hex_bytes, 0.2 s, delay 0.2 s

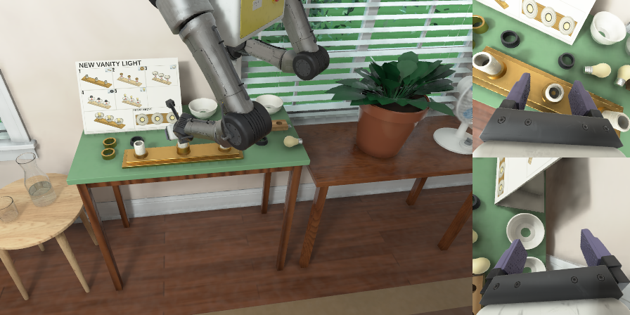R -86 644 1418, -71 67 21, -25 -53 81, 94. L -205 753 1072, -32 62 71, 91 -1 42, 68. Base. Camera 874, 1 63 78, 100 -2 0

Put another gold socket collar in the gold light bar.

8008008008008008000009135C7955881800797471800800800
